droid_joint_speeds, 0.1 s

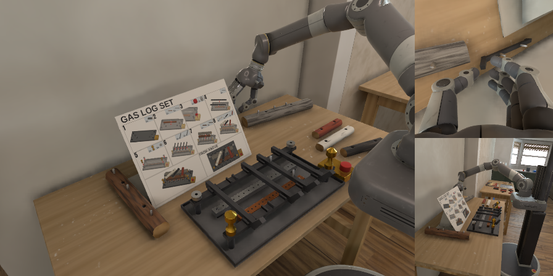R joints 44 65 45 68 -35 64 -90, 759 -130 85, 19 40 -90, 43 79 44, 20, tips 0 -22 175, 30 22 178, 0 21 178, -30 22 178. Torso joints 758. Base. Camera -3 698 644, 64 -54 -54, -67 -74 -6

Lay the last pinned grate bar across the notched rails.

[-0.52, -0.30, -0.57, -0.05, 0.13, 0.06, 1.71, 0.90, 0.000, 0.046, -0.022, 0.000, -0.023, -0.010, 0.000, -0.024, -0.012, 0.000, -0.023, -0.010, -0.001, 0.000, 0.000, 0.00]
